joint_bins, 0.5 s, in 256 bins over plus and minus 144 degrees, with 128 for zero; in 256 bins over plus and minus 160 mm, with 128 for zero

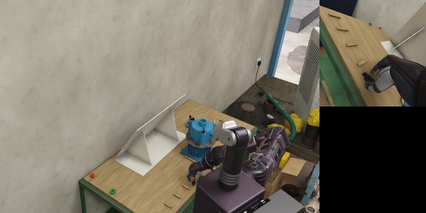R joints 84 74 -118 119 56 -26 22, 408 -228 34, -1 0 -100, 78 63 -1, 15, tips 12 20 105, 13 58 106, 5 36 62, -9 34 56, -19 33 49. Torso joints 741. Base. Camera -433 675 1238, 66 -52 -54, -60 -80 5

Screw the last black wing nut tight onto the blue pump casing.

127 128 128 127 127 129 128 8 128 134 128 128 120 128 128 128 128 128 128 128 128 127 129 128 128 128 128
